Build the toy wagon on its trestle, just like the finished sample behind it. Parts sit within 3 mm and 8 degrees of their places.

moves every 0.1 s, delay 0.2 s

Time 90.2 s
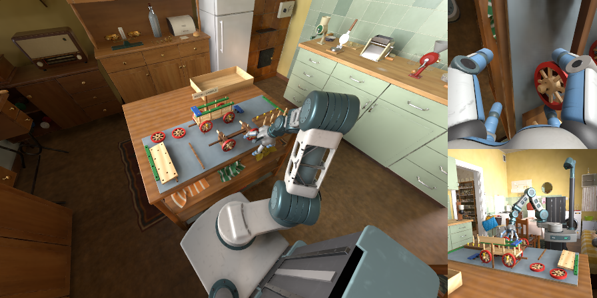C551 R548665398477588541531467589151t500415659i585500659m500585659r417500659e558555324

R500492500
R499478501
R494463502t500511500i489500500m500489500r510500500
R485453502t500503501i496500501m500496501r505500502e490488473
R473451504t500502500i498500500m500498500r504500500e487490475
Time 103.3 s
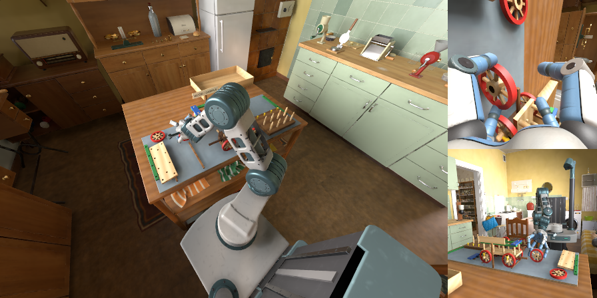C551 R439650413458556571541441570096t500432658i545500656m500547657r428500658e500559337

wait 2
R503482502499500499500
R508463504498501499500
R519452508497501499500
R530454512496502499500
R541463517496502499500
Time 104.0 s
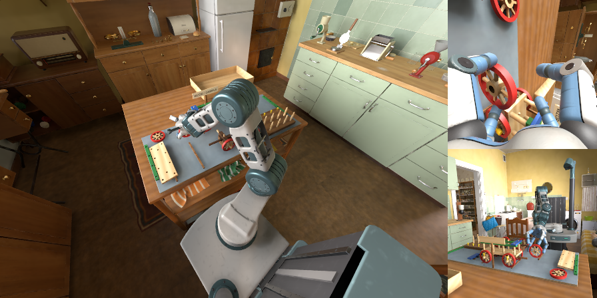C551 R443638415459558570541443571096t500432657i545500656m500547657r428500658e510553334

R549474521496501499500
R554486524497500500500r519501500
R557495524r519501500
R557503523499500501500r519502500e526505502
R557507523r519502500
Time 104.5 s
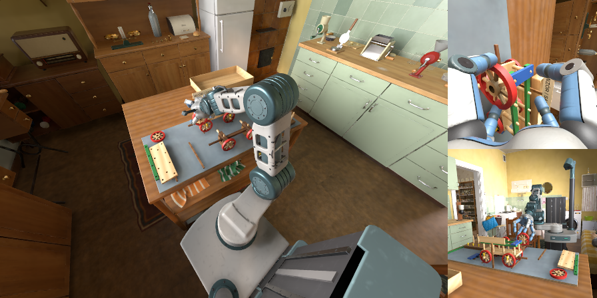C551 R468627425461563568541446574096t500432657i545500656m500547657r428500658e528549329

R557512523500499501500r519502500
R555515523501499501500r519502500
R554519522502499501500r519502500
R553522521504499502500r519502500
R551527520505499501500r519502500
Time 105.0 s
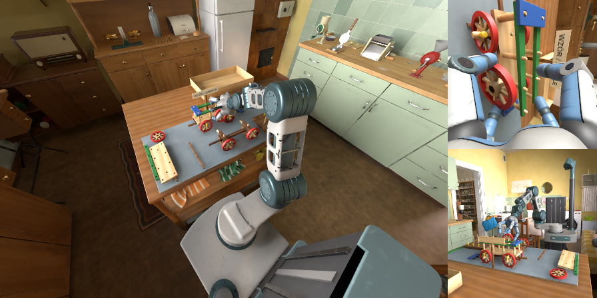C551 R497633437459562568541446574096t500432657i545500656m500547657r428500657e539554335

R548531519505499501500r519502500
R538530515504499501500r519502500e524526521
R528526511504499500500r519503500
R514515505r519503500
Rr519503500
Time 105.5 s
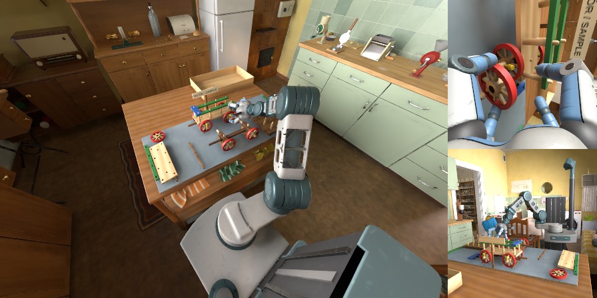C551 R519648446457555571540441570096t500432657i545500656m500547657r428500657e551565346

Rr519503500
Rr519503500
Rr519503500
R500501499r519503500
R501501496r519503500
R503501494r519504500
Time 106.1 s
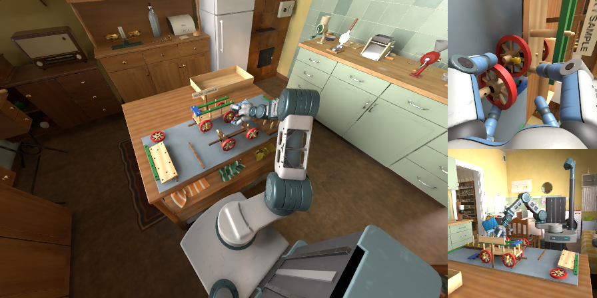C551 R520649446457555572540440570096t500432657i545500656m500547657r428500657e552566347

R504500492r519504500
R506499491r519504500
R507499488r519504500
R508499487r519504500
R508500486r519504500
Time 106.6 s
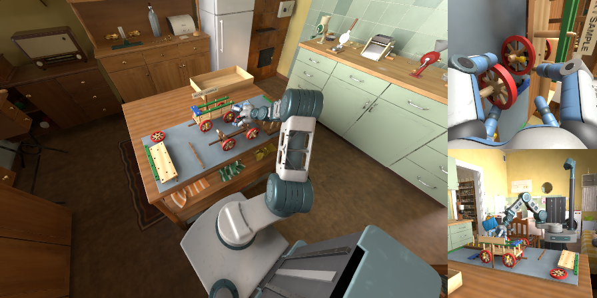C551 R523649442457555572540440569096t500432657i545500656m500547657r428500657e554565344

R506500489499499500500r519504500
Rr519504500
R501500499r519504500
Rr519504500
Rr519504500
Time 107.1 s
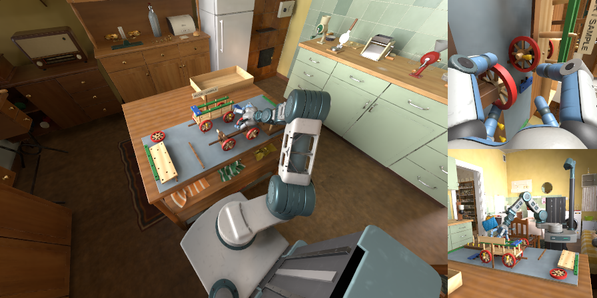C551 R525649437457555571540441570096t500432657i545500656m500547657r428500657e556564341

Rt500508500r515503501
Rt500503500r505501500
Rt500499500i501500500m500501500r499500500
R500500500t500497500i504500500m500504500r497500500
Rt500495500i506500500m500506500r496500500
Rt500483500i529500501m500528500r484500500
Rt500481500i533500502m500532501r481500500
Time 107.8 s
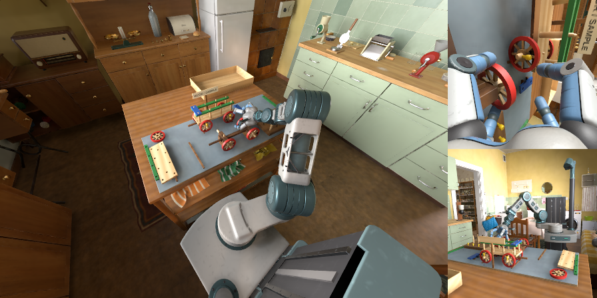C551 R525649437457555571540441570102t500428657i548500656m500549657r424500657e556564341

Rt500491500i527500501m500526500r490500500
Rt500501499r502500500
Rt500504499i505500499r509500500
Rt500503500r508500500
Rt500501500
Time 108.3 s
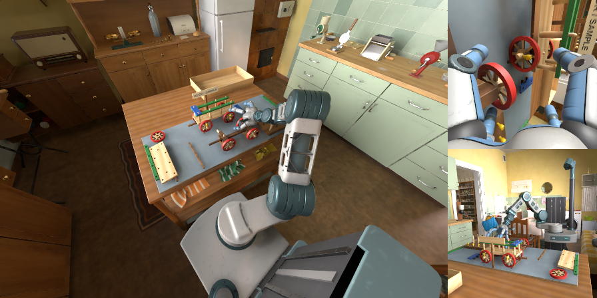C551 R525649437457556571540441570145t500416657i580500658m500581658r414500658e556564341

Ri501500500
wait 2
R502483497
R501466495t500502500i499500500m500499500
R493455492t500505501i494500501m500494501r506500501
R480455492500500500500t500503500i497500500m500498500r502500500
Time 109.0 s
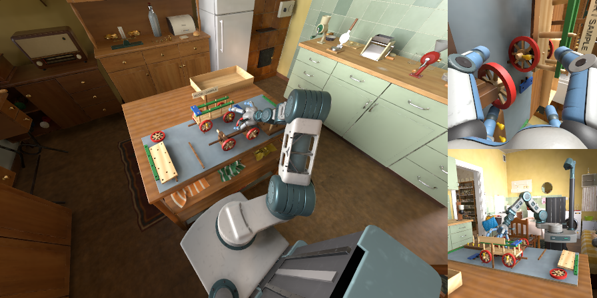C551 R526645437457555571540441570145t500417657i582500657m500581658r419500658e555560337

R464459492t500504501i494500501m500494501r507500501
R451466491t500499500i501500500m500501500r499500500
R443475490t500499500
R440482490t500499499r498500499
R439486489498502499500
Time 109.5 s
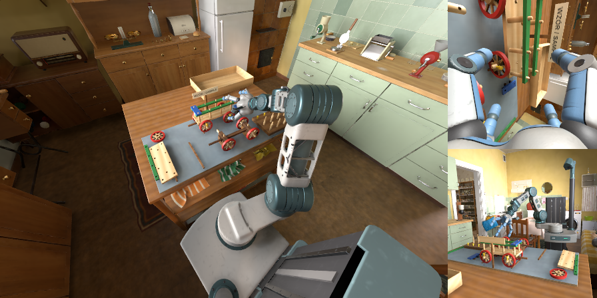C551 R509624432457555571540441570137t500421658i577500658m500577658r423500658e545550325

R438489489495503498500e477497496
R437492489494504498500
R437494489494505497500
R436496489495506496500
R436498489497506496500
